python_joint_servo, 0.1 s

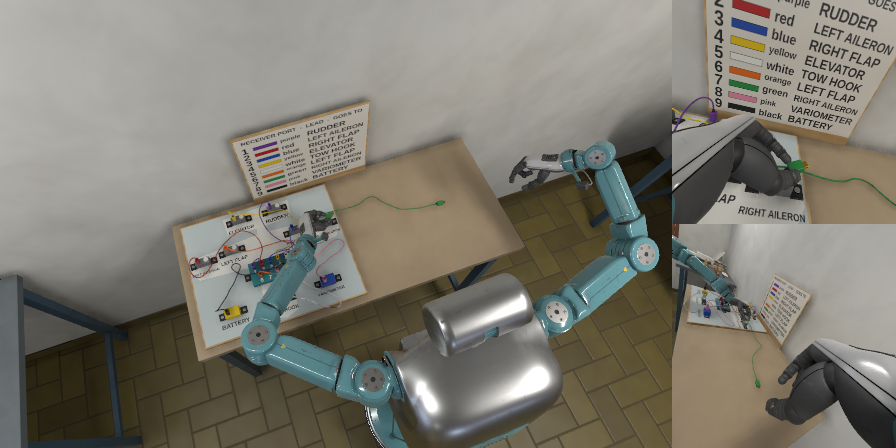R joints 101 81 -62 89 124 -81 -22, 474 -389 242, -4 31 -95, 75 64 18, 15, tips 15 26 124, 15 68 126, 7 44 74. L joints 94 56 -99 100 36 -21 121, 647 179 69, 27 -77 -57, -94 -34 0, 5, tips 17 -33 124, 16 -60 125, 7 -45 65. Torso joints 230. Base. Camera 28 336 1356, 41 -13 -90, -33 -94 -2
right.servo_j([1.756, 1.411, -1.090, 1.560, 2.169, -1.411, -0.391])
right.gripper.move(0.015)
right.move_thumb(0.015, 0.026, 0.124)
right.move_index(0.015, 0.068, 0.126)
right.move_middle(0.007, 0.044, 0.074)
left.servo_j([1.640, 0.969, -1.721, 1.739, 0.631, -0.372, 2.107])
left.gripper.move(0.005)
left.move_thumb(0.017, -0.033, 0.124)
left.move_index(0.016, -0.060, 0.125)
left.move_middle(0.007, -0.045, 0.065)
torso.move(0.230)
base.move(0.000, 0.000, 0.000)

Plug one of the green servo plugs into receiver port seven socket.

right.move_thumb(0.015, 0.025, 0.125)
left.servo_j([1.622, 0.967, -1.712, 1.733, 0.616, -0.368, 2.112])
left.gripper.move(0.000)
left.move_thumb(0.017, -0.037, 0.123)
left.move_index(0.016, -0.057, 0.124)
